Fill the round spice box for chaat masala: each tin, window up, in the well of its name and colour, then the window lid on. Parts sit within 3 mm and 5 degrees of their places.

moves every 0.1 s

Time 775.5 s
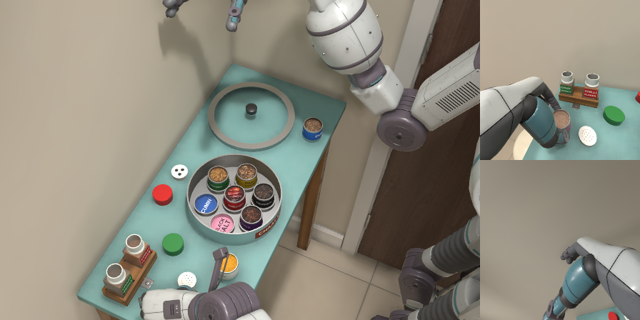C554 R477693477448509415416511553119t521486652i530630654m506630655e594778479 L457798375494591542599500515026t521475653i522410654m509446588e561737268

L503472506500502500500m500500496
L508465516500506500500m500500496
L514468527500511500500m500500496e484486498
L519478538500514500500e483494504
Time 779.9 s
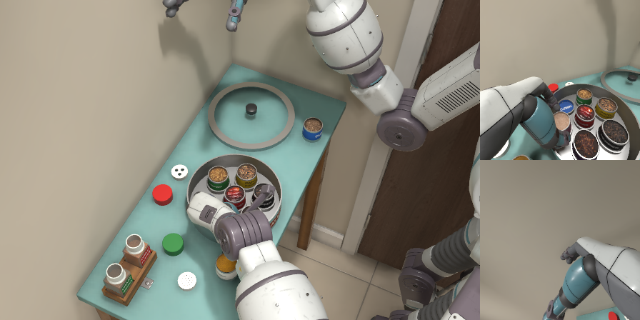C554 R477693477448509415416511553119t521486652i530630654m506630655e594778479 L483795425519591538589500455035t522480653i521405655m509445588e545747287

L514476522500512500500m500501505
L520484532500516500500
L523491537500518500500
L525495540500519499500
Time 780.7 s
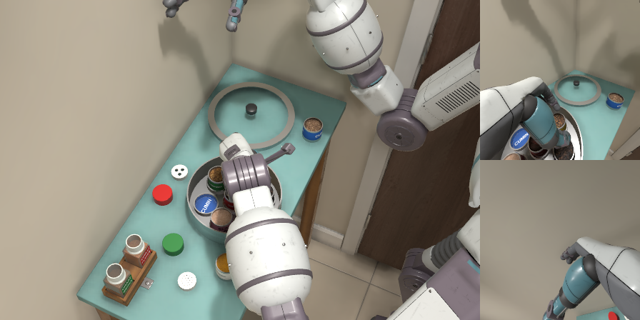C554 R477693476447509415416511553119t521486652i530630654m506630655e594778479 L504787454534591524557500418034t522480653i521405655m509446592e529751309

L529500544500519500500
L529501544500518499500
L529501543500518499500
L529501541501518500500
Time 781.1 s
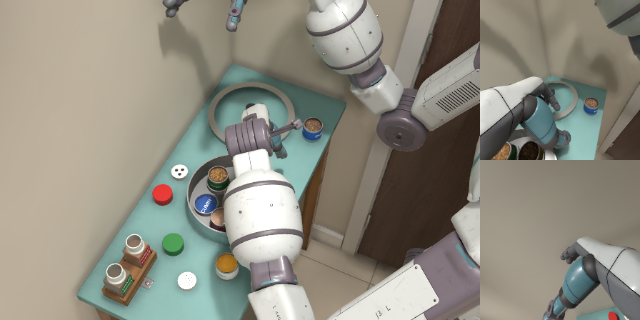C554 R477693477447509415416511553119t521486652i530630654m506630655e594778479 L517788473540591513532499405034t522480653i521405655m509446592e522754329

L528502540501518500500
L527503537500518500500
L525504534500517500500
L522507525500513500500e496499533
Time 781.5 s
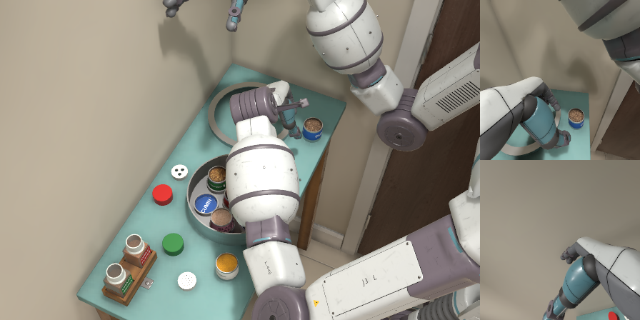C554 R477693477447509415416511553119t521486652i530630654m506630655e594778479 L529789488542591502505500400034t522480653i521405655m509446592e518755350

L519510516501508500500e500501520
L511507507501504500500e502502509
L505504501
L501501500
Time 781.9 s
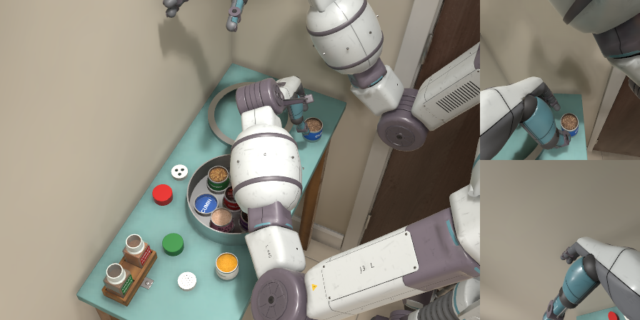C554 R477693477448509415416511553119t521486652i530630654m506630655e594778479 L534792493542591499497500400034t522480653i521405655m509446592e518755355

hold
hold
hold
L503505500t500501500i500498500
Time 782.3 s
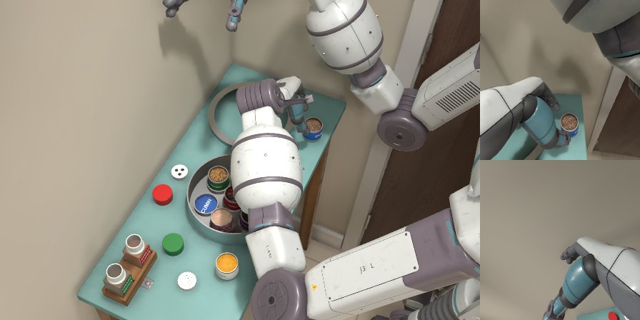C554 R477693477447509415416511553119t521486652i530630654m506630655e594778479 L534792493542591499497500400034t522480653i521405655m509446592e518755355

L507511500t500504500i500496500
L510515500i500496500
L511515501
L509512501
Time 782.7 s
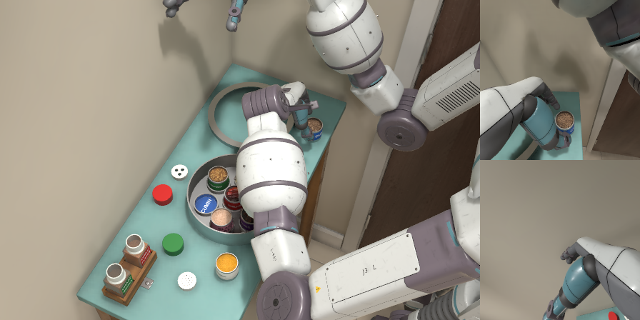C554 R477693477448509415416511553119t521486652i530630654m506630655e594778479 L537797493542591499497500400039t521483653i521401655m509446592e521758355

L507508500
L503504500
hold
hold
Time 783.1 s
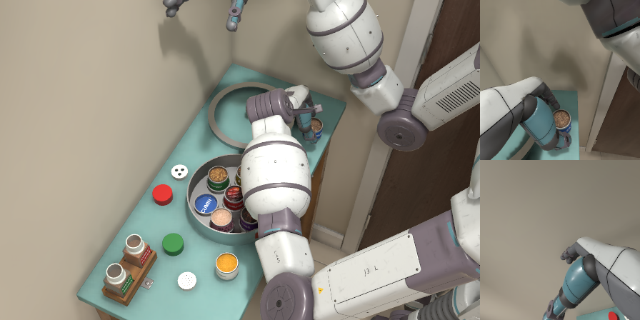C554 R477693477448509415416511553119t521486652i530630654m506630655e594778479 L540800493542591499497500400040t521483653i521401655m509446592e522759355

hold
Lt500495500i500504500
Lt500492500i500507500
Lt500489500i501510500
Lt500489500i501511500
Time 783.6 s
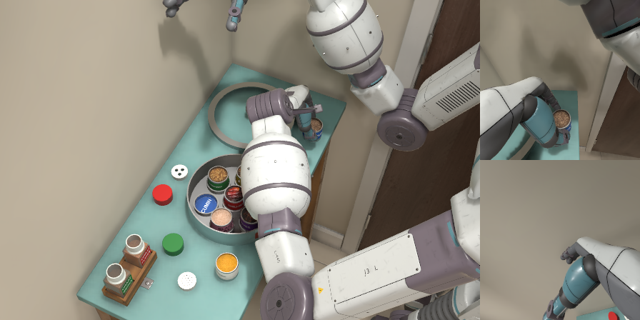C554 R477693477448509415416511553119t521486652i530630654m506630655e594778479 L540800493542591499497500400028t521475654i522408655m509446592e522759355

Lt500501500i500501500
Lt501496499i501506499m500500499
Lt501489497i502512497m500501496
Lt501484497i502515497
L500494500m500500496
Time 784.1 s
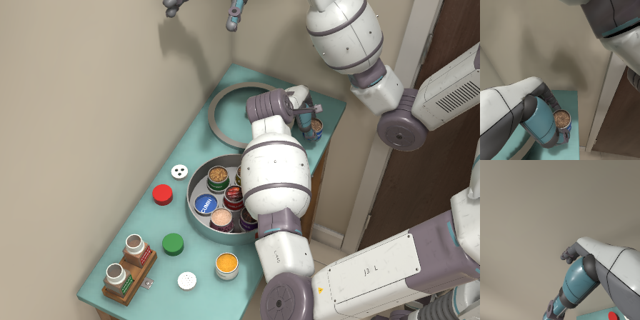C554 R477693477448509415416511553119t521486652i530630654m506630655e594778479 L540800493542591499497500400026t522475653i522410654m509446589e522759355

L500484499t501483497i502516497m500500496
L495474496m500500496
L486468489500499500500m500500496
L477471481500498500500m500500496
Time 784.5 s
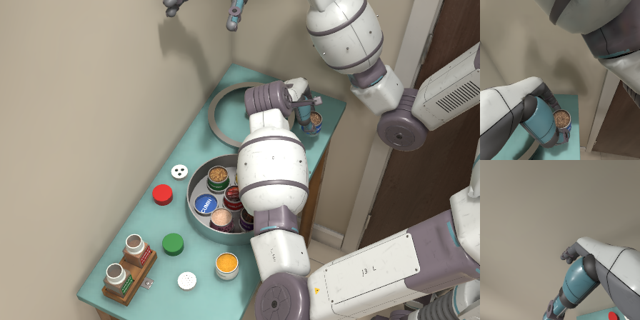C554 R477693477448509415416511553119t521486652i530630654m506630655e594778479 L537790491542591500498500400026t522475653i522410654m509446584e519756353

L468480474499497499500
L463488470499497499500m500500497
L461493468500497500500
L461496468500497500500m500499498
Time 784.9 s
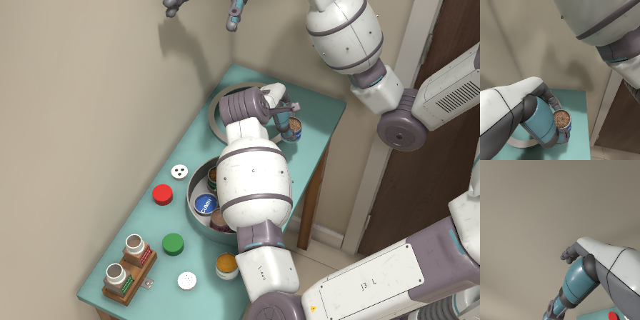C554 R477693477448509415416511553119t521486652i530630654m506630655e594778479 L522784479542591501503500400026t522475653i522410654m509446581e515750341

L461497469
L461497469500498500500
L461498469500497500500m500499499
L462499468499497500500e496487476
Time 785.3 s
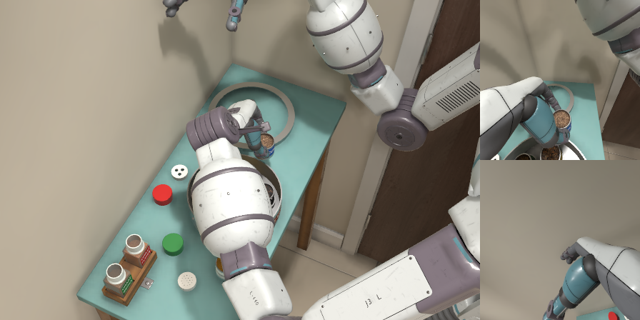C554 R477693477447509415416511553119t521486652i530630654m506630655e594778479 L505783465542591503506501400026t522475653i522410654m509445579e514746330

L461499469499498500500e496486479
L460499469500498500500e497488481
L461499469500497500500
L462501469499497500500
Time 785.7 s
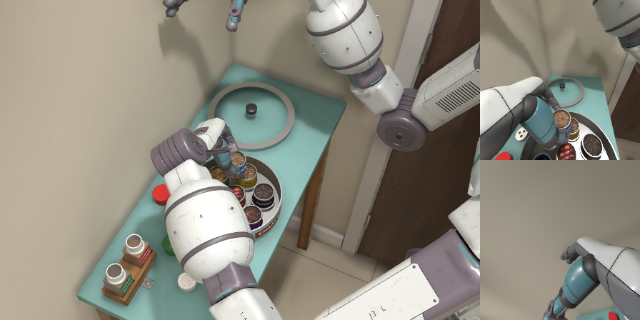C554 R477694477448509415416511553119t521486652i530630654m506630655e594778479 L488782452542591505510500401027t522475653i522410654m509444579e513741321

L463501470499497500500
L468501474500497500500
L475504479
L484504487500499500500
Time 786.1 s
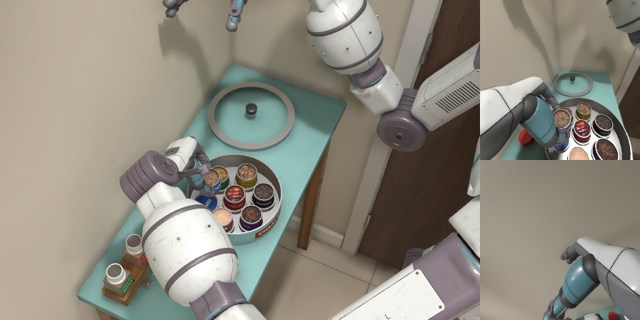C554 R477693477448509415416511553119t521486652i530630654m506630655e594778479 L474783440542590506514500401027t522475653i522410654m509444579e513738316

L492504495
hold
hold
L501500500
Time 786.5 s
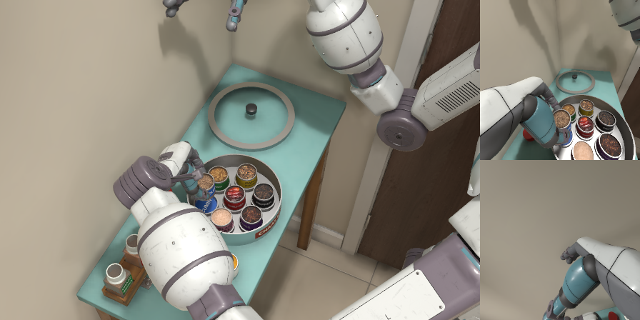C554 R477693477447509415416511553119t521486652i530630654m506630655e594778479 L472784439542590507515500401027t522475653i522410654m509444579e513738316

hold
hold
L500509500
L501518500
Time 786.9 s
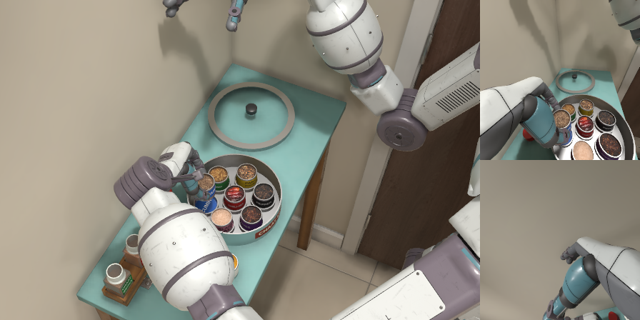C554 R477693477448509415416511553119t521486652i530630654m506630655e594778479 L473784439542591506515500401027t522475653i522410654m509444579e513738316

L501525500
L500525500
L500522500
L500517500e502503501
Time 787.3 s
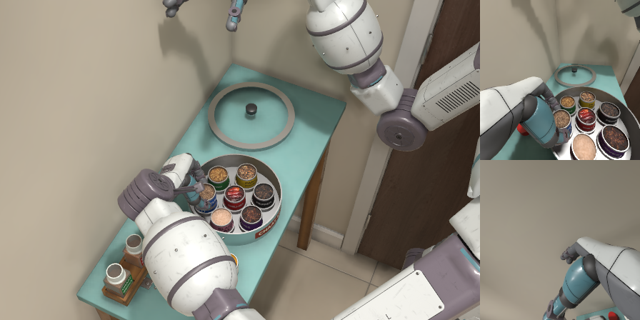C554 R477693477447509415416511553119t521486652i530630654m506630655e594778479 L473796439542590506515500401027t522475653i522410654m509444579e516742318

L500512500
L500508500
L500504500
hold
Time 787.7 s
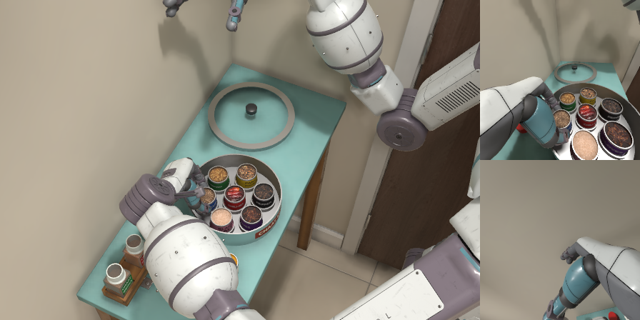C554 R477693477447509415416511553119t521486652i530630654m506630655e594778479 L473799439542591506515500401027t522475653i522410654m509444579e516743319

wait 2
Lt501487498i502512498
Lt500496500i500504500
Lt500501500i500499500
L501502500
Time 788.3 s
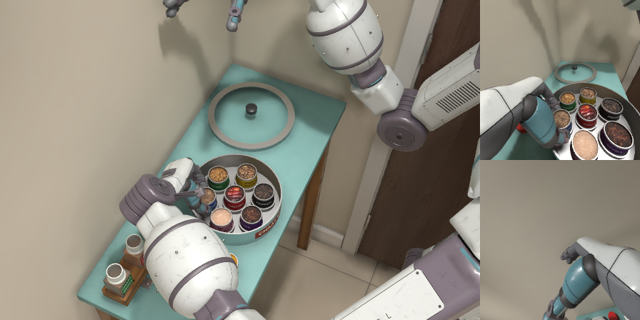C554 R477693477448509415416511553119t521486652i530630654m506630655e594778479 L473799439542591506515500401029t522476653i522409655m509444579e516743319

Lt500501500i500499500
hold
Lt500503500i500497500
L500500500
hold
Lm500501506
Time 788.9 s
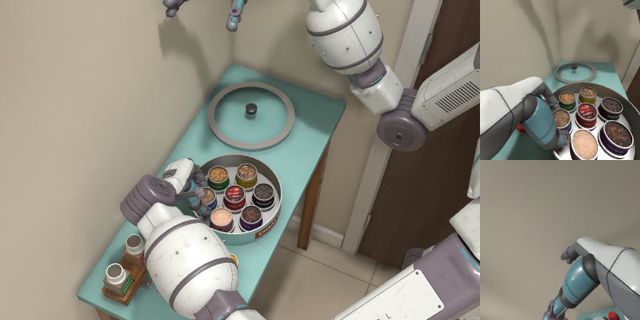C554 R477693477447509415416511553119t521486652i530630654m506630655e594778479 L473799439542591506515500401034t522479653i522406654m509444579e516743318

L500498500m500500507
L500489500m500500507
L500479501500499500500m500500507
L503475507501494498500t499500500m500501506
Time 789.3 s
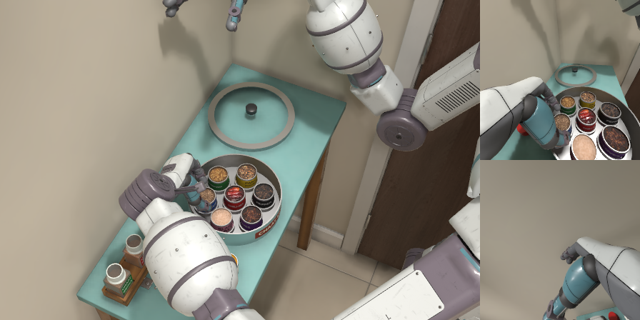C554 R477693477448509415416511553119t521486652i530630654m506630655e594778479 L473793440542591507516500401033t522479653i522405654m509445589e515742318

L507477514503490496500i499499500m499501505
L510485521504486495500
L511492525505484495500
L513497527505484494500m500500501
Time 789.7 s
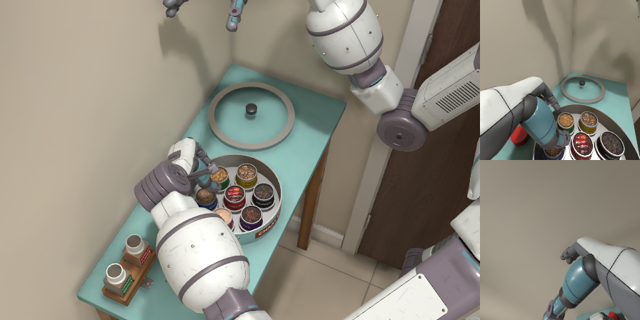C554 R477693477448509415416511553119t521486652i530630654m506630655e594778479 L477788448545587519534503406034t521479653i521405654m508446592e518744316

L513498528505484494500
L514500529505483495500e512513502
L514501530506483495500e513514503
L515501530506483495500
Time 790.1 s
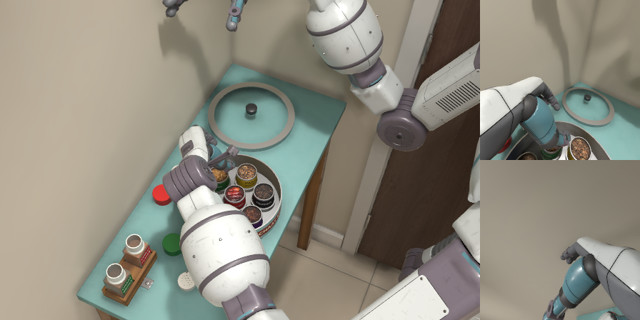C554 R477693477448509415416511553119t521486652i530630654m506630655e594778479 L483787463545580539559506419034t521479653i521404654m508446593e522749317

L515503531505483495500
L515503531505484495500
L515502531505484495500
L515503531505483495500
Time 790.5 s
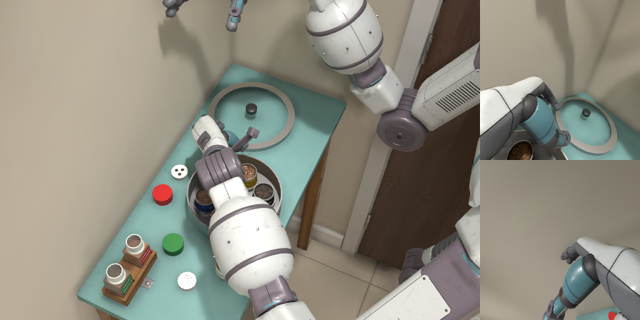C554 R477693477448509415416511553119t521486652i530630654m506630655e594778479 L488788475541574553574506434034t521479653i521404654m508446593e530759323

L516504531505483495500
L515505530505483495500
L514505529505483495500
L514506528504483495500
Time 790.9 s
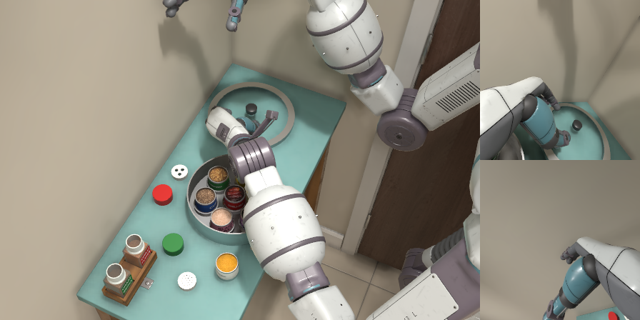C554 R477693477448509415416511553119t521486652i530630654m506630655e594778479 L495789490531566569590503457034t521479653i521404654m508446593e547774336

L513507526504484496500
L511509523503488497500
L508511519502492498500
L504509512
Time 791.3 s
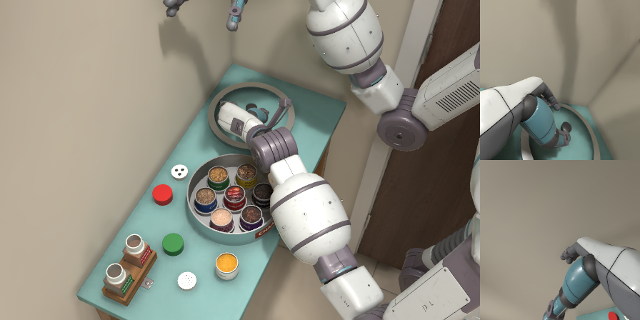C554 R477693477447509415416511553119t521486652i530630654m506630655e594778479 L499793500523561576596500471034t521479653i521404654m508446593e565783350

L501506505
hold
hold
hold
hold
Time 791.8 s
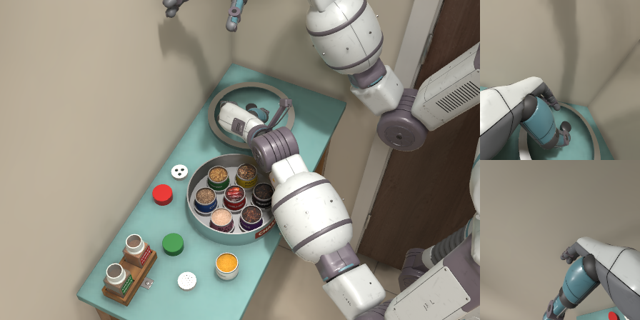C554 R477693477448509415416511553119t521486652i530630654m506630655e594778479 L499793500523561576596500471034t521479653i521404654m508446593e566784351

L502506505t500496500i500503500
L504512510t500495500i500505500
L505516512t500495500
L505516512500499500500t500499500i500501500
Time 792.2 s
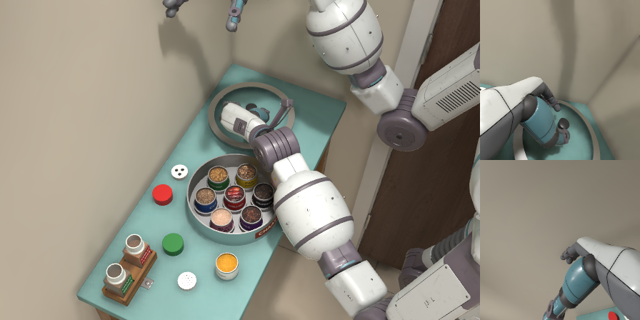C554 R477693477447509415416511553119t521486652i530630654m506630655e594778479 L501798504523561576596500471028t521475653i522408655m508446593e568784354

L504513510t501493499i501506499m500500498
L502509507t500501500i500501500m500499500
L500504504t501495499i501506499m500500499
L500502501t500502500i500499500m500500501
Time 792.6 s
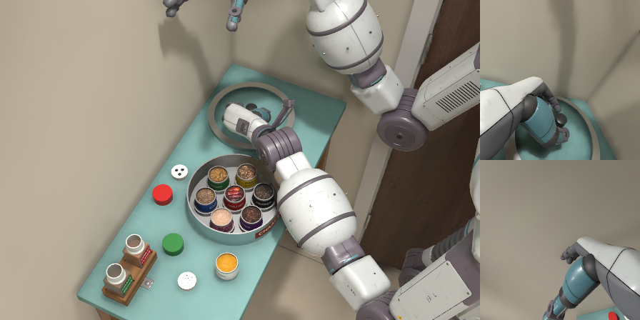C554 R477693477447509415416511553119t521486652i530630654m506630655e594778479 L502802507522561576596500472024t522473653i522411654m508446592e570785357

Lm500500501
Li499498501
Lt500500501
Lt500496500i500504500
Lt500492500i501508500
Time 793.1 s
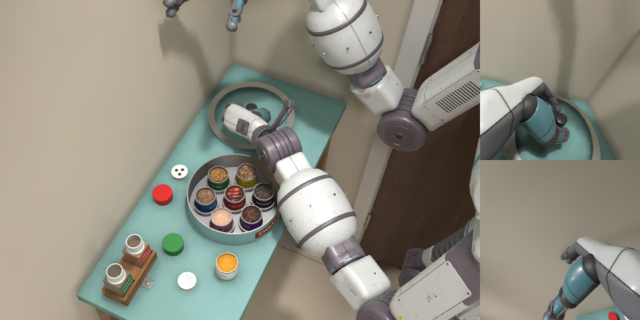C554 R477693477447509415416511553119t521486652i530630654m506630655e594778479 L502802507522561576596500472022t522471653i522412655m508446593e570785357

Lt500489500i501510500
Lt500489500i501511500
Lt500497500i501505500
Lt501497498i501505498m500500499
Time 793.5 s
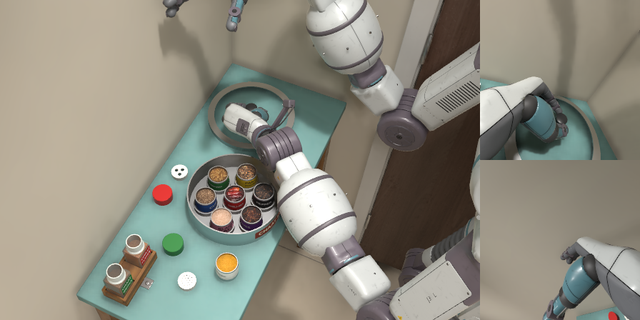C554 R477693477448509415416511553119t521486652i530630654m506630655e594778479 L502802507522561576596500472012t522465654i523419655m508446593e570785357

Lt501490496i502511496m500501496
L500498500t501484495i502515495
L500489500t501485496m500500496e494498498
L500478499t501484496i502516496m500500496e489497497
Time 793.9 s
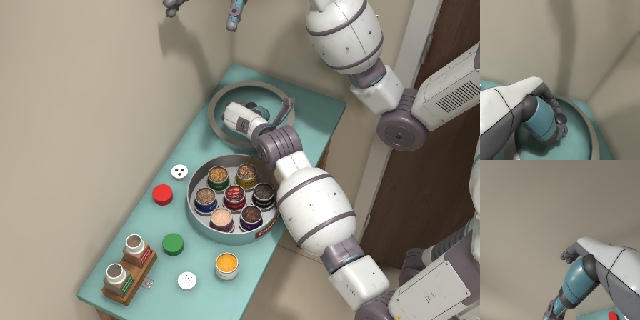C554 R477693477448509415416511553119t521486652i530630654m506630655e594778479 L502799507522561576596500472011t521464652i523420654m508446588e569785357

L499465494t503484496m500500496e477492488
L499460487m500500496e475491482
L495462473m500500496e487494478
L494474461e497497470
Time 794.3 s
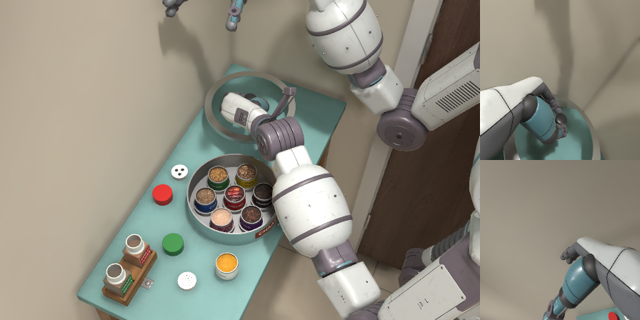C554 R477693477448509415416511553119t521486652i530630654m506630655e594777479 L501785501522562576596500472011t521464653i523420655m509446584e562782351

L493482454m500500496
L492486452500501500500
L491491451
L491494450m500498498
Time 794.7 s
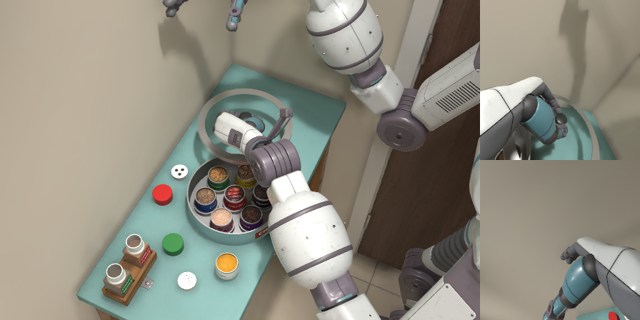C554 R477693477448509415416511553119t521486652i530630654m506630655e594778479 L497779478522562575596500472011t521464653i523420655m509446580e561779333

L492496450
L492496450e497481449
L492497450e497477448
L491498451e499475449
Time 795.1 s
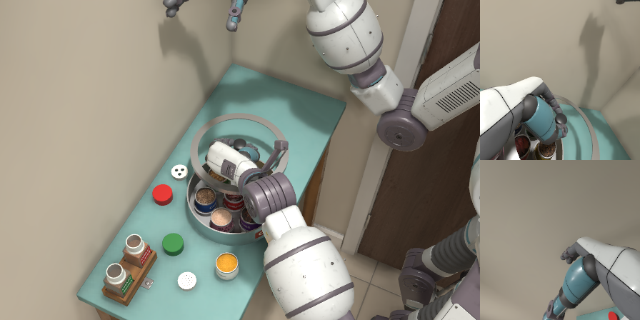C554 R477693477448509415416511553119t521486652i530630654m506630655e594778479 L493778457522562576596500472012t521464653i523420655m509444578e561772311

L492500453e501474452
L493503456
L494508466
L496512478
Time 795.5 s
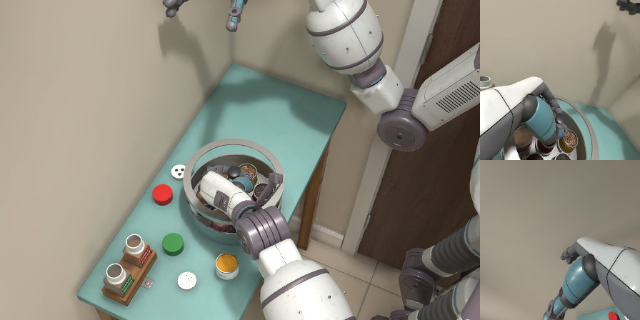C554 R477693476448509415416511553119t521486652i530630654m506630655e594778479 L490780440522562576596500472012t521464653i523420655m509444578e561761293

L498510490
L500504497
L500502500
hold
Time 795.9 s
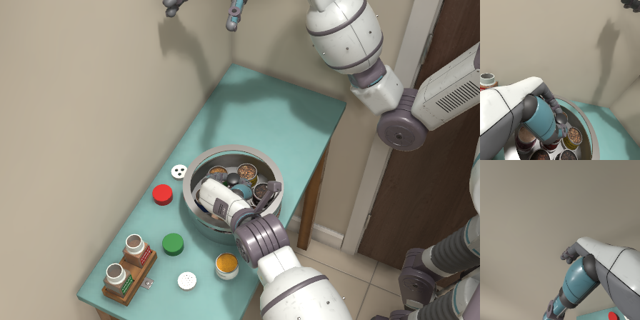C554 R477693477447509415416511553119t521486652i530630654m506630655e594778479 L490782438522562576596500472012t521464653i523420655m509444578e562760291

hold
hold
L501505501500500499500
L502511502500500498500t504484496
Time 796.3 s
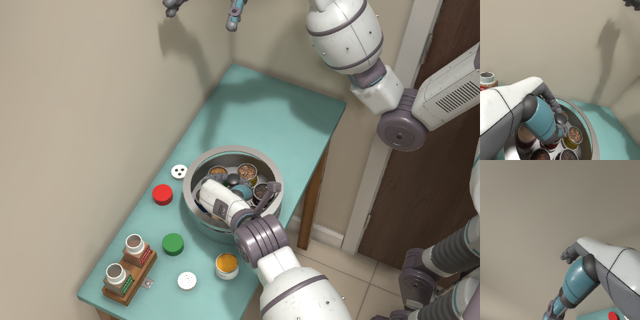C554 R477693477447509415416511553119t521486652i530630654m506630655e594778479 L490784439523561576596499472012t521464653i523420655m509444578e562760291

L502513502
L501510501
L500509500
L500510500
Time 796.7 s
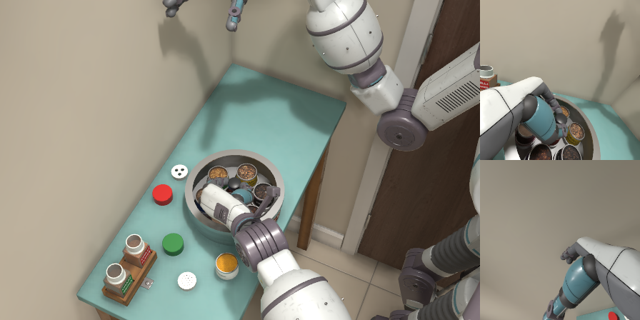C554 R477693477447509415416511553119t521486652i530630654m506630655e594778479 L491788439523561576596498472012t522464653i523420655m509444578e563761292

L500510500
L500508500
hold
hold
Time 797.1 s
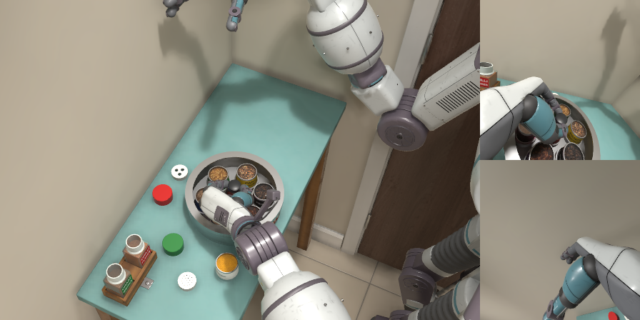C554 R477693477448509415416511553119t521486652i530630654m506630655e594778479 L491791439523561576596499471012t522464653i523420655m509444578e564762292

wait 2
L500503500t502488497i502511497
Lt501496499i501504499
Lt500501500i500499500
hold
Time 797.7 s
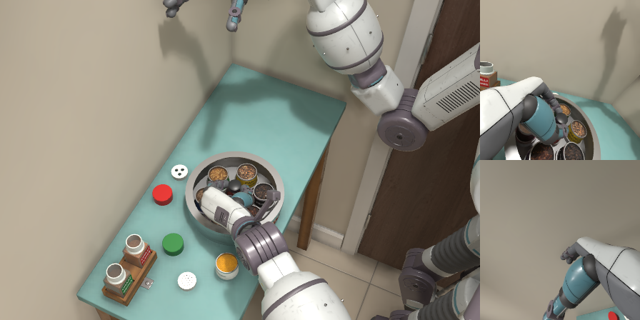C554 R477693477448509415416511553119t521486652i530630654m506630655e594778479 L491791439523561576596499472013t523465653i524419655m509444578e564762292

Lt499501500i499499500
hold
Lt499503500i499497500
Lt499507500i499492500m500501504
Lt499510500i499490500m500502508
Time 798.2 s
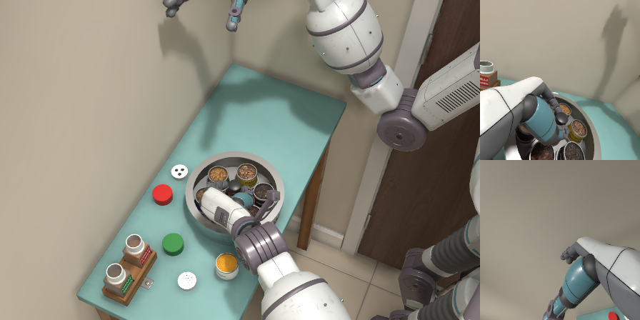C554 R477693477448509415416511553119t521486652i530630654m506630655e594778479 L491791439523561576596498472017t522468653i523417655m509444578e564762292

Lt499507500m500502509
Lm500501509
Lm500500506
L500498500m500499504
